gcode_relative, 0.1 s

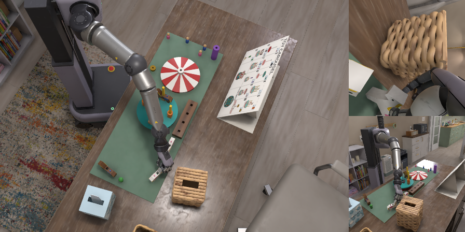R 350 -701 78, -39 -32 -86, 64 -77 0, 17, tips 13 18 104, 13 60 105, 6 36 62, -8 34 55. Base. Camera 318 -1050 1671, 6 35 -93, 100 -9 4

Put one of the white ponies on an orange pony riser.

G91 G1 X-0.1 Y-0.1 Z-0.4 A0.0 B0.0 C0.0 S13.0
M100 (index) 0.2 -1.8 0.0
